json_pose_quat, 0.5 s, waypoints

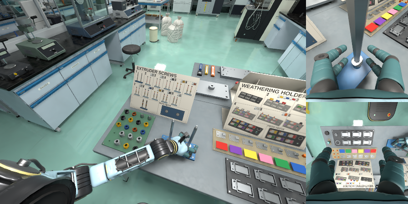R 359 -427 432, 0 0 -100, 0 100 0, 112, tips 19 -66 131, 19 66 131, -19 66 131, -19 -66 131. L 470 -58 69, 59 -58 -56, -70 -72 0, 46, tips 19 31 131, 19 -31 131, -19 -31 132, -19 31 132. Base. Head 19 46. Camera 129 24 686, 66 23 -72, 32 -95 0
{"right": {"position": [0.359, -0.427, 0.432], "rotation": [0.001, 0.000, -1.000, -0.001], "gripper": 0.112, "thumb": [0.019, -0.066, 0.131], "index": [0.019, 0.066, 0.131], "middle": [-0.019, 0.066, 0.131], "ring": [-0.019, -0.066, 0.131]}, "left": {"position": [0.470, -0.058, 0.069], "rotation": [0.175, 0.818, -0.333, 0.435], "gripper": 0.046, "thumb": [0.019, 0.031, 0.131], "index": [0.019, -0.031, 0.131], "middle": [-0.019, -0.031, 0.132], "ring": [-0.019, 0.031, 0.132]}, "base": [0.000, 0.000, 0.000], "head": [0.329, 0.801]}

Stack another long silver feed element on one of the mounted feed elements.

{"left": {"position": [0.421, -0.019, 0.072], "rotation": [0.161, 0.836, -0.309, 0.424], "gripper": 0.024, "thumb": [0.019, 0.020, 0.129], "index": [0.019, -0.016, 0.128], "middle": [-0.019, -0.016, 0.128], "ring": [-0.019, 0.016, 0.128]}}
